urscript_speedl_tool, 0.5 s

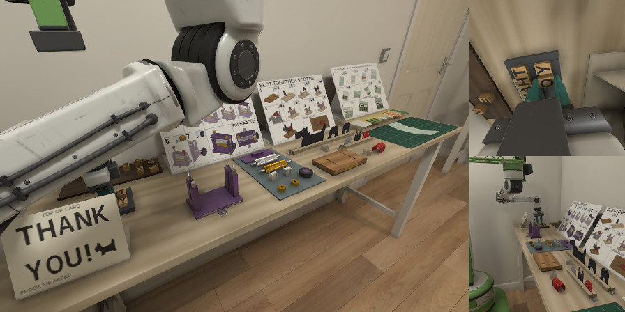R -367 370 466, -6 99 10, 47 11 -88, 29. Base. Camera 414, -2 46 89, 100 4 0

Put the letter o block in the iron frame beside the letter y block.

speedl(in_tool([0.005, -0.005, 0.019, -0.21, 0.00, 0.00]), a=5)
rq_move(204)
set_base([0.000, 0.000, 0.000])
